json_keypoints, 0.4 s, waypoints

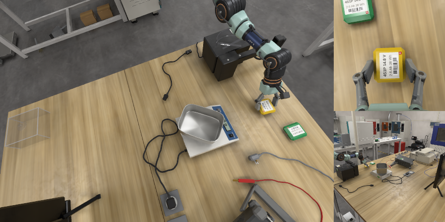R 697 112 31, 47 -5 -88, -13 -99 -1, 69. Base. Camera 870 -353 766, -41 0 -91, 31 94 -14
{"arm": {"points": [640.3, 118.3, 136.8, 702.1, 156.1, 31.3, 690.9, 67.5, 30.7]}, "base": [0.0, 0.0, 0.000]}

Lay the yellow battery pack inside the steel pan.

{"arm": {"points": [644.1, 22.5, 246.4, 708.5, 47.4, 140.8, 689.8, -28.3, 140.3]}}
